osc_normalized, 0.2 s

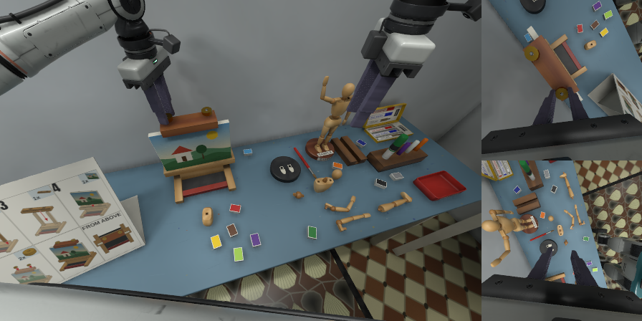R 522 -223 349, 0 0 -100, -99 12 0, 47. L 561 260 280, 1 0 -100, -100 10 -1, 30. Base. Camera 146 7 614, 63 6 -78, 9 -100 0

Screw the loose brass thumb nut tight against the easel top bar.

[0.000, 0.000, 0.000, 0.000, 0.000, 0.000, 0.26, -0.021, -0.013, 0.000, 0.000, 0.000, 0.000, 0.98, 0.000, 0.000, 0.000]
